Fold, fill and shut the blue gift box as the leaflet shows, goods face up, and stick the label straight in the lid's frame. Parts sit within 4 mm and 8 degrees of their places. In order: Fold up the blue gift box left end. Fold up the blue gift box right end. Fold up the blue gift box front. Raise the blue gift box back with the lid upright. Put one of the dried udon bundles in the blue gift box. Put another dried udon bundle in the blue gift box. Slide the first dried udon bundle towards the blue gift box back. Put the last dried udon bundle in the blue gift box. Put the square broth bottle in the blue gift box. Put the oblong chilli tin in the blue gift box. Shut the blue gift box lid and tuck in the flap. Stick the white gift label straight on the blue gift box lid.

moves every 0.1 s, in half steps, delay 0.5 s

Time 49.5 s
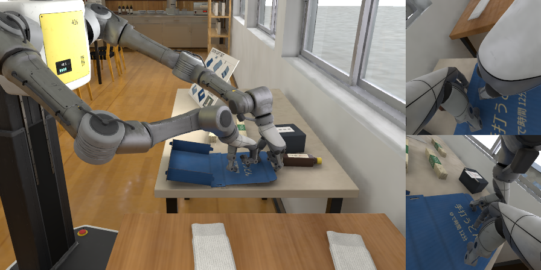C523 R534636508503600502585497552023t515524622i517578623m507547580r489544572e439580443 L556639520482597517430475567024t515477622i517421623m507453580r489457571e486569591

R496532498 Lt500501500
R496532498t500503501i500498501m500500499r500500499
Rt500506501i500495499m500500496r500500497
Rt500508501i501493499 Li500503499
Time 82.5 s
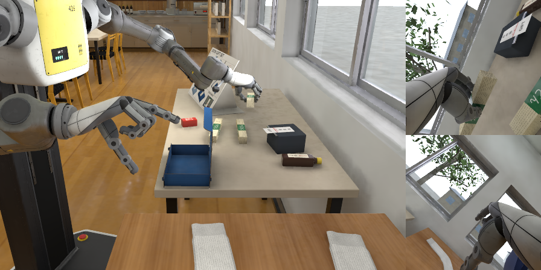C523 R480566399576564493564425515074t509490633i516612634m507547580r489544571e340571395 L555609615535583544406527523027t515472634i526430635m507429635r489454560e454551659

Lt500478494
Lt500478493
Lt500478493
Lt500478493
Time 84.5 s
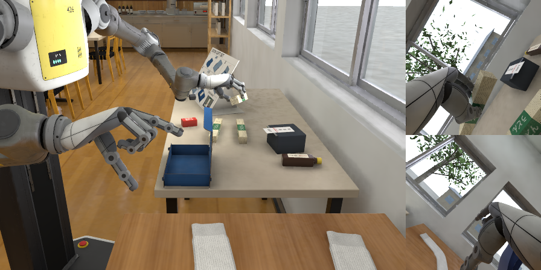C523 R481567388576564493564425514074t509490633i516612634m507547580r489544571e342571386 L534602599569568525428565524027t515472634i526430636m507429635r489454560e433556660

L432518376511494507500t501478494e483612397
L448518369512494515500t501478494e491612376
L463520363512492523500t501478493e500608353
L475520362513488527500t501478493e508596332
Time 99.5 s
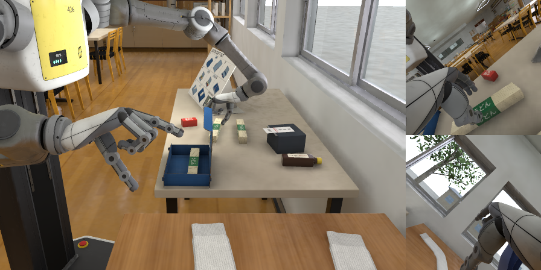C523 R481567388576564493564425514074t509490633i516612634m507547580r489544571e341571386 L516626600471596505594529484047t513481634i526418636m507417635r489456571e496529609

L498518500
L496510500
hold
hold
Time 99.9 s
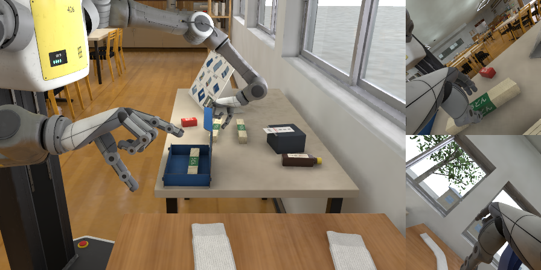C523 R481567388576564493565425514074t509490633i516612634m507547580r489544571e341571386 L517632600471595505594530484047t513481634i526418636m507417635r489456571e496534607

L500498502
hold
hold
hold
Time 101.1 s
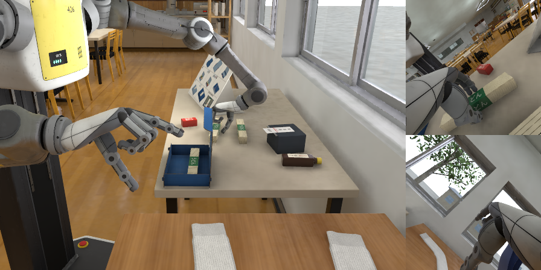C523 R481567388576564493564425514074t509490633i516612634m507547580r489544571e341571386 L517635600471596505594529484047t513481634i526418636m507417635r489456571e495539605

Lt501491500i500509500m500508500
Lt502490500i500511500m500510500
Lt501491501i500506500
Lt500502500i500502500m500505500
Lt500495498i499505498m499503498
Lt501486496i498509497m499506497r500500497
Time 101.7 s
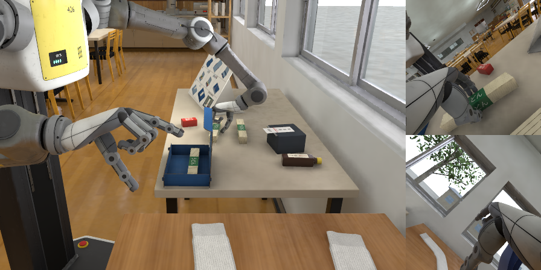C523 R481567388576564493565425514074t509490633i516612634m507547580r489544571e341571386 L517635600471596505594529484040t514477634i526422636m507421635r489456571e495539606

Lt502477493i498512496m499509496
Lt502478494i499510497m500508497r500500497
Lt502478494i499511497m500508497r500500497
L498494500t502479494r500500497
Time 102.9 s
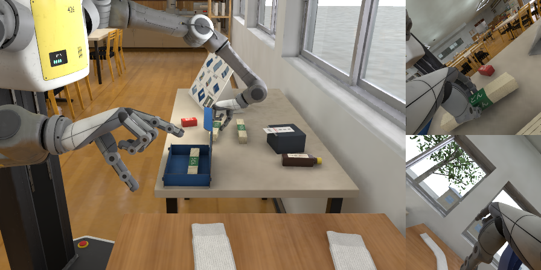C523 R482567388576564493565425514074t509490633i516612634m507547580r489544571e341571386 L517632600471596505594529484027t515472634i526429635m507429635r489456564e496536607

Lt501479494
Lt501479494r500499500
Lt501479494
Lt501479494
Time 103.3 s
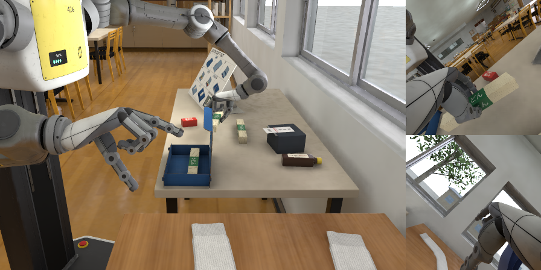C523 R481567388576564493564425514074t509490633i516612634m507547580r489544571e341571386 L517624600471596505594529484027t515472634i526429635m507429634r489454561e496528610

Lt501479494
Lt501479494
Lt501478494
Lt501478494
Lt501478494
Lt501479494
Lt501479494
Lt501479494
Lt501479494
Lt501478494
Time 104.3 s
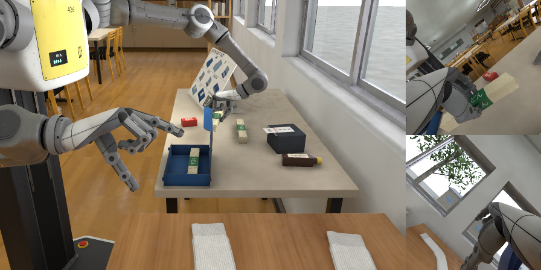C523 R481567388576564493565425514074t509490633i516612634m507547580r489544571e341571386 L517623600471596505594529484027t515472634i526429635m507429635r489453560e496528610

Lt501478494
Lt501478494m500508498
Lt501479494
Lt501479494
Lt501479493m499508497
Lt501479493
Lt501479493
Lt500479493
Lt500478494
Lt500478494
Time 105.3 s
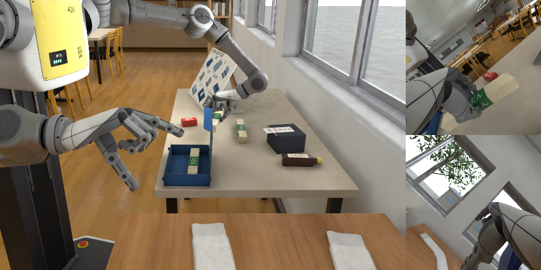C523 R481567388576564493565425514074t509490633i516612634m507547580r489544571e341571386 L517623600471596505594529484027t515472634i526429635m507429635r489453560e496528610

Lt500478494
Lt500478494
Lt500478493
Lt500478493
Lt500478493
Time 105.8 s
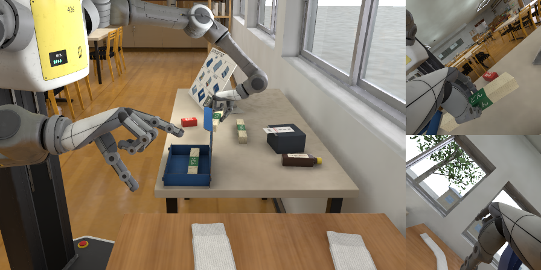C523 R481567388576564493565425514074t509490633i516612634m507547580r489544571e341571386 L517623600471596505594529484027t515472634i526429635m507429635r489453560e496528610

Lt500478493
Lt500479493
Lt500479494
Lt500478494i498510498
Lt500478494
Lt500478493
Lt500479493i499511497
Lt500479494
Lt500479494
R500490504494498503500t501507501i500491501 L496492500500492496500t500479494
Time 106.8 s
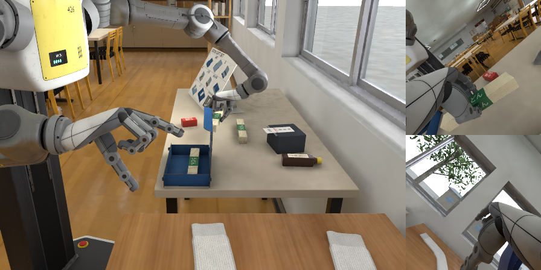C523 R481567388576564493565425514074t509490633i516612634m507547580r489544571e341571386 L517623600471596505594529484027t515472634i526429635m507429635r489453560e496528610

R507476509485494506500t502510501i500488501 L494484499501478488500t500478493
R516470520475488511500t502512501i500487501 L487478495498466482500t500478493
R530476537469484515500t502511500i500489500 L481478490496456480500t500478493
R544490552468482520500t502511500i500489500 L474482485496448478500t500478494e461460572
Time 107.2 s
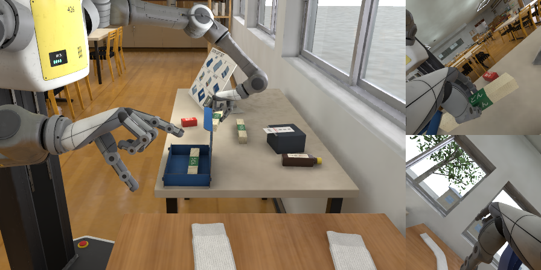C523 R481567388576564493565425514074t509490633i516612634m507547580r489544571e341571386 L517623600471596505594529484027t515472634i526429636m507429635r489453560e496528610

R553506563468478522500t502511500i500489500 L470486479494440481500t499479494e454462575
R556520572469476525500t502511500i500489500 L465490474490436483500t499479494
R559532578471474527500t502511500i500489500 L463494470488436485500t499478493
R557538582475472529500t502510500i500489500 L462494464487436489500t499478493
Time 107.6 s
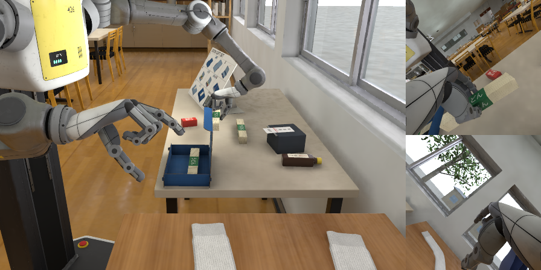C523 R484563390574566489567430525058t510499634i516600635m507547580r489544571e344562380 L516621599478598501598522497027t515472634i526429636m507429635r489453560e493523617

R556544587479472530500t501508500i500489500 L462494462487434493500t499478494
R552550589483470530500t501507500i500489500 L461494458487434495500t499479494
R550556593487468530500t501507500i500490500 L461496454486434498500t499478494
R546558594491468531500t501509500i500496500e632488530 L460496450486436500500t499478494
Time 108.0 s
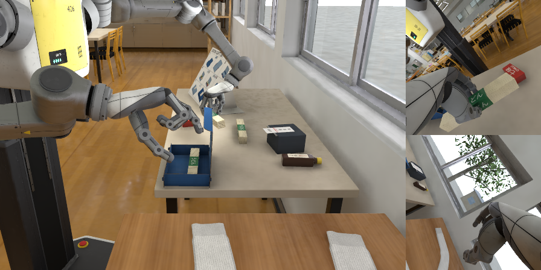C523 R495565403565574482571450550037t512513634i516586635m507547580r489544571e362545369 L511619594494600492592508538027t515472634i526429636m507429635r489453560e483515633

R542560594495470531500t501509500i500496500 L462496446486436501500t499478494
R538560590499470530500t500506499i501491498m500500499r500500499 L466494441486434503500t499478493
R533560587503470530500t500498500i500499500m500500501r500499500 L467492439487436505500t499478493
R526554578507474525500t500500501i500501500 L468494441488442505500t499478493
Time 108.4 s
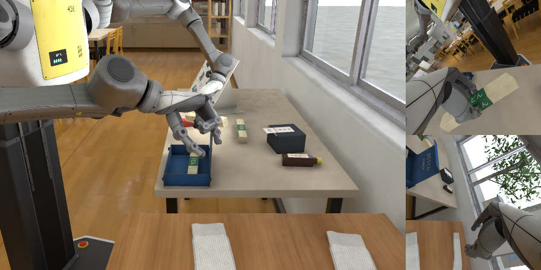C523 R507576421552583480566475571020t514524634i517573635m507547580r489544571e389535368 L504619585506599485565507576027t515472634i526429636m507429635r489453560e470512647

R519546566508478521500t500501500i500499500m500500501 L472496447492448505500t499479493
R514540559508480519500t501516496i502485495m500500497r500501498 L475494450494454505500t499479494
R512546559510480521500t500502500i499501501m500500499r500501500 L474492442492450505500t499479494e429622518
R513552567514478523500t500505499i500499500 L477492432492442505500t499478494e426656500
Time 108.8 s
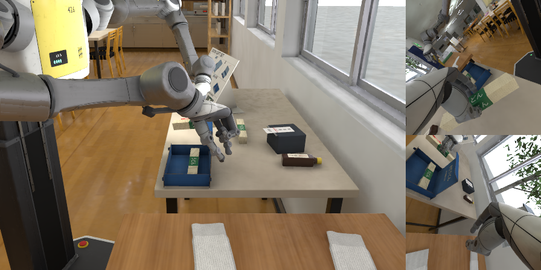C523 R516590441536592486552493585006t516534634i517565635m507547580r489544571e415533375 L497618573513597481522516596027t515472634i526429636m507429635r489453560e460514655

R510554571519478524500t499495502i499509503 L478492426494436505500t499478494e435672475
R506554572521478524500i499505501m500500501 L481492420494434505500t499478493m500507498
R501552566523478524500 L485492415494434503500t499478493
R497550565525480524500 L485492413496434500500t499478493
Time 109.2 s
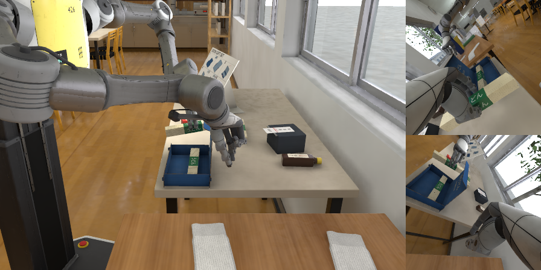C523 R521601457521598496536496593001t516537633i518560634m507547580r489543571e433533386 L492618561515597481483521596027t515472634i526429636m507429635r489453560e449528661

R492546561526484521500t500499500 L487494413496432500500t499479493
R488544560528486519500 L489496415498434498500t499479493m499508497e477648323
R486538554526488517500 L490502423498438496500t499479493e478612327
R483534548524490518500 L493506434497442494500t499479494e475580346
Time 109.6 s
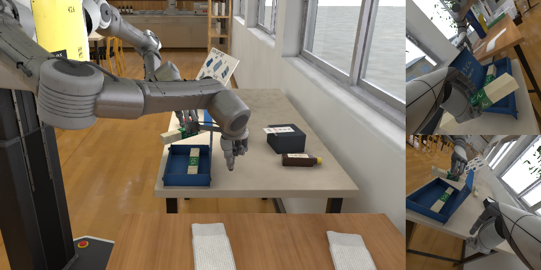C523 R523613473503599511521489597002t516537634i517564635m507547580r489544571e445543401 L488617546517597484441523578027t515472634i526429636m507429635r489453560e436562656

R482526540520494514500 L495512452499452494500t499479494
R484522536515496510500 L495516470499462494500t499479494
R488514523511496507500 L496512484499476494500t499479494
R491504511 L497506494500490496500t499478494
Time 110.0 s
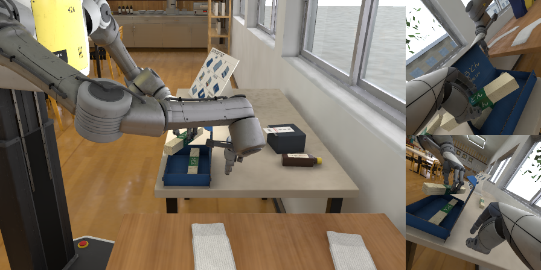C523 R521624487484594529511472595004t516536634i517565636m507547581r489544571e452556420 L486616529522597491412524540027t515472634i526429636m507428635r489453560e429597625

L498500498t499478494
R498498500 Lt498478493
R498498500 Lt498479493
Lt498479493
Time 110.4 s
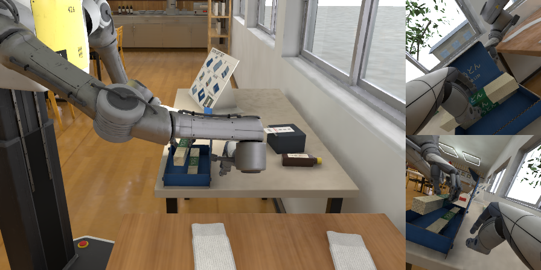C523 R518630497472586543510458590004t516536634i517565636m507547581r489544571e455562436 L486619519528596498404528506027t515472634i526429636m507429635r489453560e423610599

Lt498479493
Lt498479494
Lt498479494
Lt498479494
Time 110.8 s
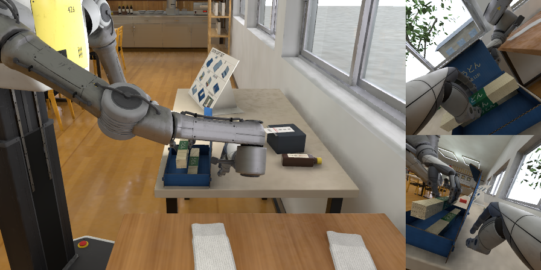C523 R517631498470585544510457590004t516535634i517565636m507547581r489544571e456563439 L486620518530596499404530501027t515472634i526429636m507429635r489453560e422611597

R494496499 L498498500500498500500t498479494
R494494499 Lt498478494
Lt498478494
Lt498478494
Lt498479493
Lt498479493
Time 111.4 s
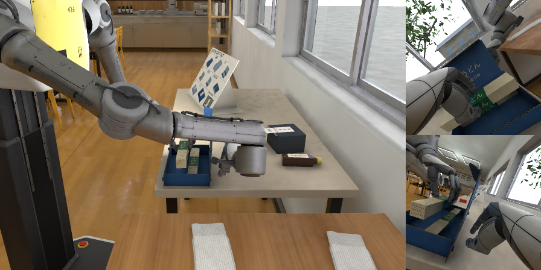C523 R517631498470585544510457590004t516536634i517565636m507547581r489544571e456562440 L486620518530596499404530501027t515472634i526429636m507429635r489453560e422611597

R494500503 L498500500t498478493
R489508509 L496510500500502500500t498479494
R484518516 L496522502t498479494
R480520518500502500500 L498528502t498479494
R482516516 L498530500t498479494e499498508
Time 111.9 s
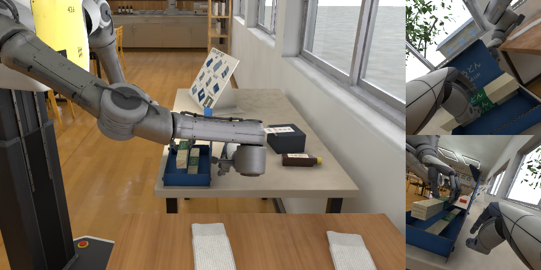C523 R517631498470585544510457590004t516536634i517565636m507547581r489544571e456563438 L486620518529596500404529501027t515472634i526429636m507429635r489453560e422611597

R483510508 L496526498t498478494e501498508
R485504506 L496522498t498478494
R484500502 L500518500t498478494
R484498500 L504512502t498479493
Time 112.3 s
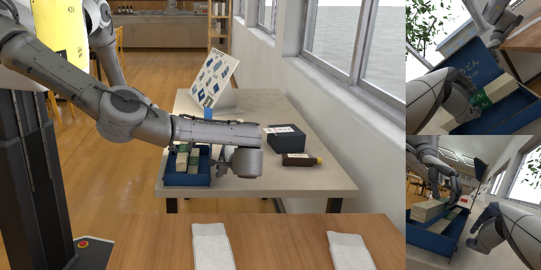C523 R515634501470585544510457590004t516535634i517565636m507547581r489544571e455564439 L486624518529596500404529501027t515472634i526429636m507429635r489453560e421611598

L512504501t498479493
L520500500t498479493
L524498499t498478494
L524498499t497478494
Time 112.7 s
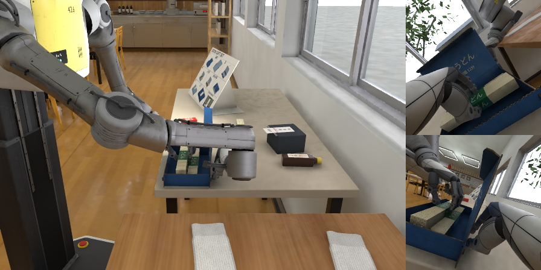C523 R512636503471585544511457590004t516535634i517565636m507547581r489544571e453567437 L486630518529596499404529501027t515472634i526429636m507429635r489453560e420610600

L520498500t497478494
L516498500t497478493m500507498
L514498500t497478493
L512500499t497478493
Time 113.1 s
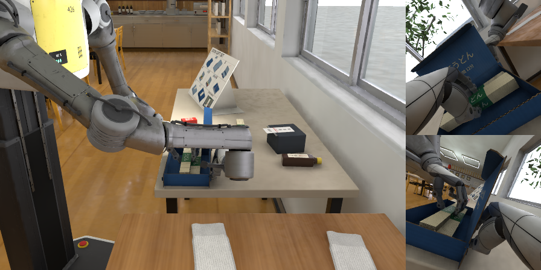C523 R511636502471585544511457590004t516536634i517565636m507547581r489544571e451568435 L489632518529596499404529501027t515472634i526429636m507429635r489453560e421610600

L506500499t497478493e514498500
Lt497478493
Lt497478494
Lt497478494
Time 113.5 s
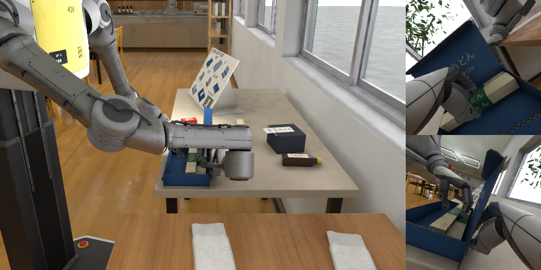C523 R511636503471585544511457590005t516535634i517565636m507547581r489544571e451568435 L494632518529596499404529501027t515472634i526429636m507429635r489453560e424610599

Lt497478494
Lt497478493
Lt497478493
Lt497478493
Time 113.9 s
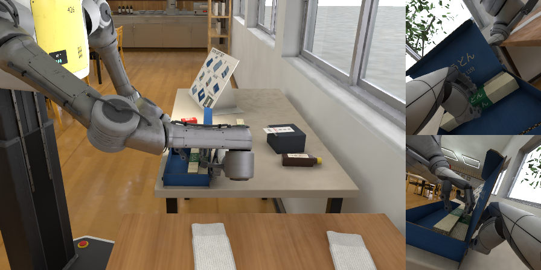C523 R511636503471585544511457590005t516535634i517565636m507547581r489544571e451568434 L495632518529596499404529501027t515472634i526429636m507429635r489453560e426609599

Lt497478493
Lt497478493
R498498500 Lt497478493
Lt497478493
R498498500t500500501 Lt497478493
Lt497478493
Lt497478494
L500500500t497481494i498509497
Lt499491498i499504499m500503499
Rt500500499 Lt500500499i500499500m500499500
Lt500501500
Li500499500
Li500498500m500498500
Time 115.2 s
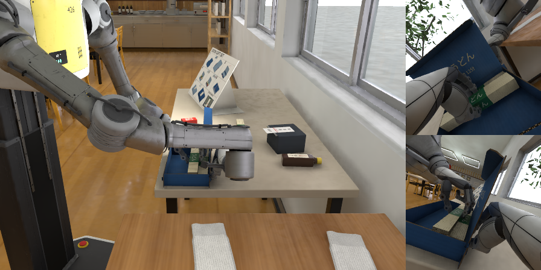C523 R511636503471585544511457590005t516535635i517565636m507547581r489544571e451568435 L495632518529596499404529501027t515472634i526429636m507429635r489453560e426609599

L498500500t500501500i500497500m500497500
Lt500503500i500495500m500494500
Lt499504500
Lt500502500i500497500r500501502
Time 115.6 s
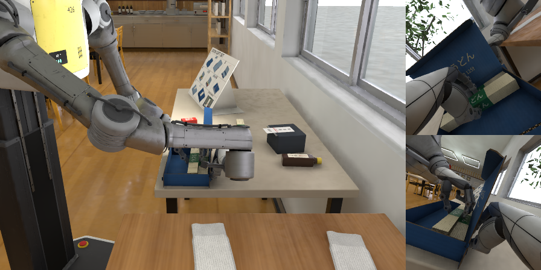C523 R511636503471585544511457590005t516535634i517565636m507547581r489544571e451568435 L495632518529596499404529501030t514475634i526429636m507428635r489453560e426609599

Lt500499500r500502505
Lm500501500r500503507
Lr500502507
L498494500r500501505
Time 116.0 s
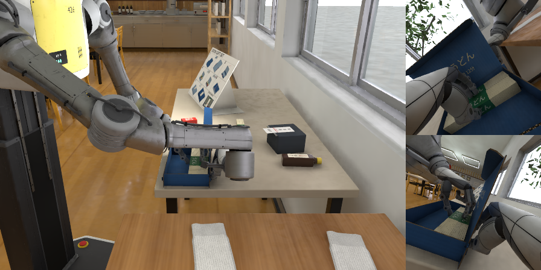C523 R511636503471585544511457590005t516535634i517565636m507547581r489544571e451568435 L495632518529596499404529501034t514476634i526426636m507425635r489453560e426609599

L498490500r500500503
L498480500r500500502
L498470498
L498460498
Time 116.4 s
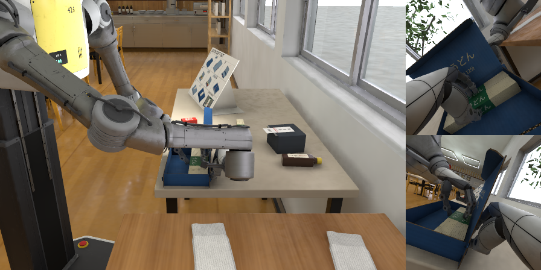C523 R511636503471585544511457590005t516535634i517565636m507547581r489544571e451568435 L495632518529596499404529501038t514477634i526423636m507422635r489455565e426609599

L498452500
L498460500
L498480500e515496494
L498494500
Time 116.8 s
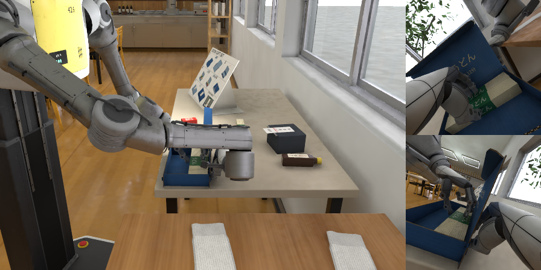C523 R511636503471585544511457590005t516535634i517565636m507547581r489544571e451568435 L495630518529596499404529501037t514476634i526423636m507423635r489456570e426609599

hold
hold
R513484491 Lt500503500i500497500m500497500
R526470481 L498496498t499505500i500495500m500495501
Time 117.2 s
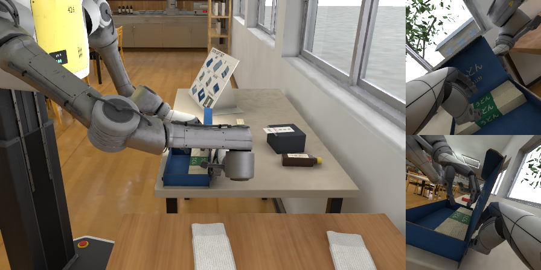C523 R511636503471585544511457590005t516535634i517565636m507547581r489544571e451568435 L495621518529596499404529502037t514476634i526423636m507423635r489456571e428610597

R528460479496500496500e522464502 L496492500501504494500t499504500
R522454480491500491500 L492484503501512488500
R516444476482502482500 L483478506502522478500
R509434469473504475500 L471478513505532469500
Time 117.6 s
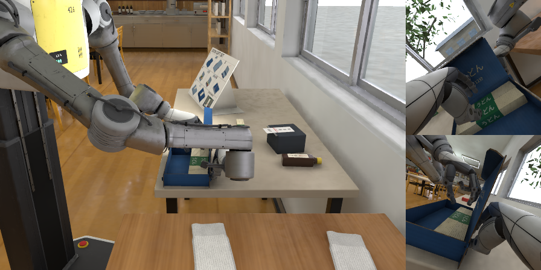C523 R511636503471585544511457590005t516535634i517565636m507547581r489544571e451568435 L495621518529596499404529501037t514476634i526423636m507423635r489456571e429609597

R507428449469510469500 L462488524508542465500
R509424431466518465500e472418388 L462500536514548464500e505438626
R505424415470526463500e460408386 L469508552521552470500e518416635
R500424405476532462500 L481512562527554475500e530398632
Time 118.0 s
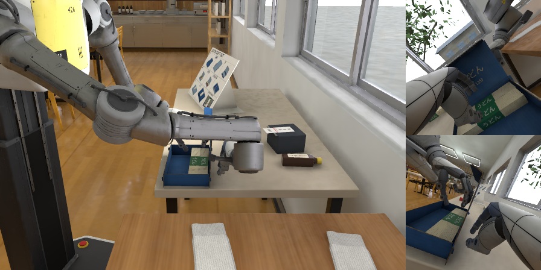C523 R517629498473587542509459591005t516535634i517565636m507547581r489544571e455562433 L495619518533594499406533505046t514480634i526418636m507418636r489456571e429608600

R489428399484538465500 L495510569531552485500e541380620
R481432399494542466500e405460404 L508504574532550495500e549366605
R473438402503542468500e388504415 L520496574530546501500e554356589
R466444405507542471500 L530492573531544505500
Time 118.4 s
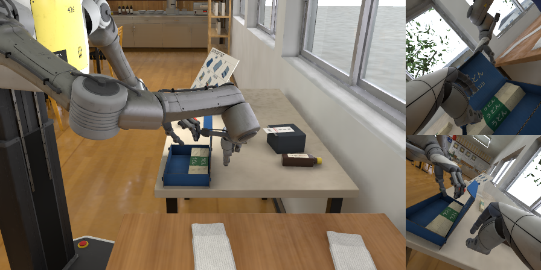C523 R521615487496598521510480597005t516535634i517565636m507547581r489544571e450548410 L489616523554584492422553534046t514480634i526418636m507418636r489456571e428600621

R461444398513544470500 L540486576531544511500
R454446390517548470500 L549482579530544517500
R445448385521548470500 L555474579528546519500
R439450382525546471500 L560470576526546521500
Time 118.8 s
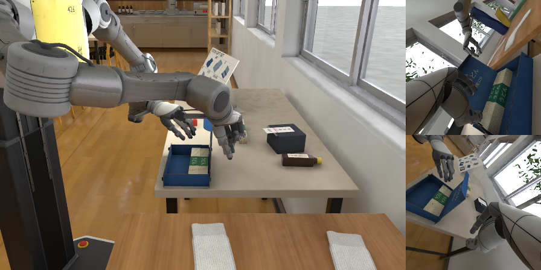C523 R521599465525597504533487594005t516535634i517565636m507547581r489544571e434532387 L488618537561579488449550570046t514480634i526418636m507418636r489456571e435576646

R435456378527544473500 L564466570523542524500
R433462378527542475500 L565462563519540526500
R429466379526540477500 L563462558517538526500
R427470379524536479500 L560464552515536525500
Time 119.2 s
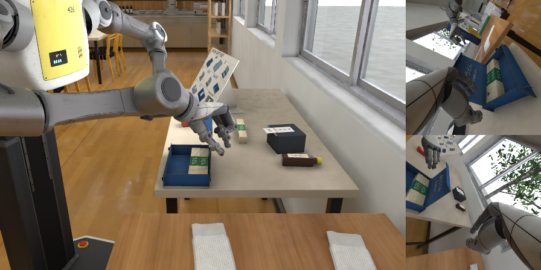C523 R514586443546589500557470577005t516535634i517565636m507547581r489544571e405542373 L496616553551585488474529592046t514480634i526418636m507418636r489456571e445544659

R430476389520532482500 L551468541510532521500
R435482400516528484500 L543470530508528519500
R447490419511524487500 L532476517506526515500
R459498436507520487500 L521482508505522512500
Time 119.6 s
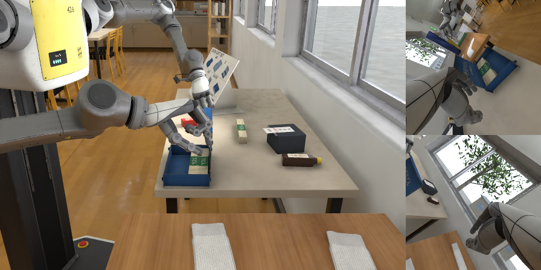C523 R501574419563578500568445548005t516535634i517565636m507547581r489544571e372555372 L508610567533594489503511599046t514480634i526418636m507418636r489456571e455517658

R475502458503516492500 L510490503503512508500
R487504475 L504496502502504504500
hold
L500498500
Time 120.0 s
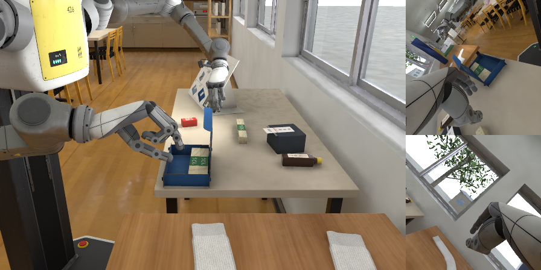C523 R487567397573569498567430524005t516535634i517565636m507547581r489544571e348564379 L518603576515598490526506596046t514480634i526418636m507418636r489456571e464511652

hold
hold
hold
hold
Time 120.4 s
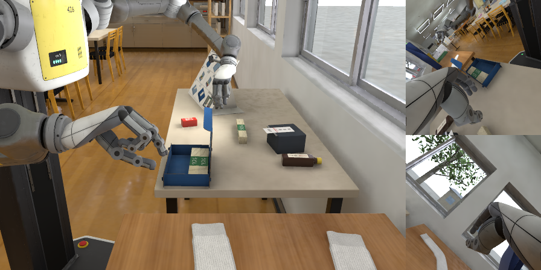C523 R481566388576564493564425515005t516535634i517565636m507547581r489544571e341570385 L520601577508599491536506593046t514480634i526418636m507418636r489456571e468511648

B500501499
R498498500502500500500 B498507494
B493519484
B489533473
R496492513 B486545463
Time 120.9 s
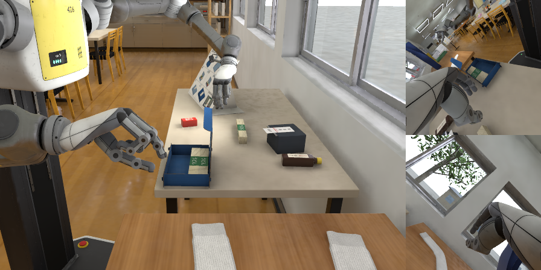C523 R481567387576564492565425515005t516535634i517565636m507547581r489544571e341570386 L521601577508599491536505593046t514480634i526418636m507418636r489456571e469511648

B484553457
B483557454
B483557453
B484552456
